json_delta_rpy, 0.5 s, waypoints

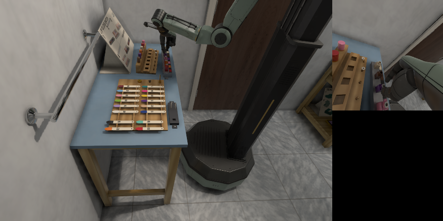R 510 -206 859, 0 0 -100, -36 -93 0, 7, tips 19 37 149, 21 75 150, 8 52 90, -14 49 79. Base. Camera 328 937 1415, 9 -71 -69, -98 -18 6

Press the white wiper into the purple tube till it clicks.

{"arm": {"position": {"x": 4.0, "y": 10.6, "z": 6.8}, "rotation": {"roll": 0.2, "pitch": -0.4, "yaw": 0.0}, "thumb": {"thumb_x": 0.1, "thumb_y": -0.6, "thumb_z": 0.0}, "index": {"index_x": -0.4, "index_y": 0.5, "index_z": 0.0}, "middle": {"middle_x": 0.0, "middle_y": -0.3, "middle_z": -0.2}, "ring": {"ring_x": 0.0, "ring_y": 0.0, "ring_z": 0.1}}, "base": {"forward": -0.2, "left": 0.0, "turn_left": 0.0}}
